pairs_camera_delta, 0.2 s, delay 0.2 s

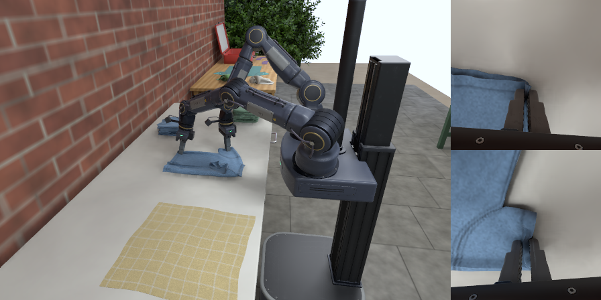R 11 -9 1425, 5 91 41, -33 -37 87, 9. L -211 6 1405, -22 87 43, 16 -40 90, 5. Base. Camera 1457, -3 -89 -46

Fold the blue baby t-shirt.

R: position x=+1 y=+3 z=+0 rotation rx=+0.0 ry=+0.2 rz=+0.0 grip=-6 | L: position x=+1 y=+5 z=+0 rotation rx=+0.1 ry=+0.0 rz=+0.1 grip=-5 | base forward=+0 left=+0 turn_left=+0.0
